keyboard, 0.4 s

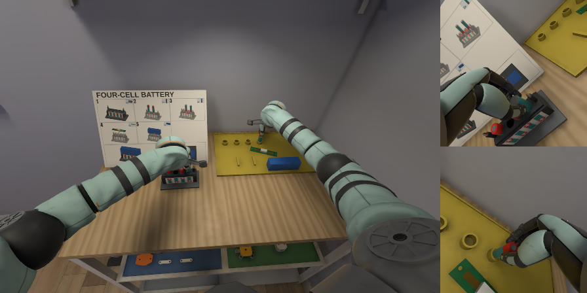R 205 545 652, 0 100 0, 17 0 99, 14, tips 12 26 105, 18 53 106, 3 52 106. L -100 520 432, 5 100 3, 8 3 -100, 12, tips 13 -27 105, 17 -52 105, 3 -51 105. Base. Head -26 40. Camera 608, 2 70 72, 100 -3 0

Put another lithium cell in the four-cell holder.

R> x14 thumb 1 9 -3 index 0 -5 -1 middle 0 -2 -1 L> d1 f17 x12
